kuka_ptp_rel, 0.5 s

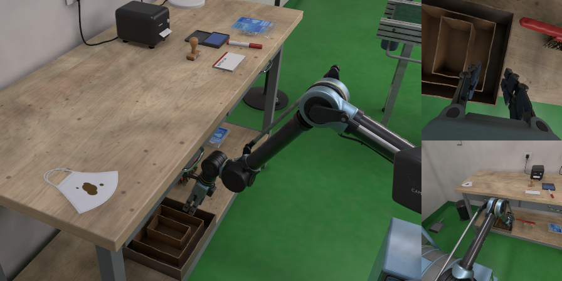R joints -83 72 147 1 71 -6, 360 890 111, 1 33 -94, 100 -3 0, 55. Camera -763 350 1345, 74 31 -59, 41 -91 3

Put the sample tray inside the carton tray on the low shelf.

PTP_REL {A1 4.79, A2 -7.33, A3 4.43, A4 -0.18, A5 -0.23, A6 -0.23}
GRIP(120.0)
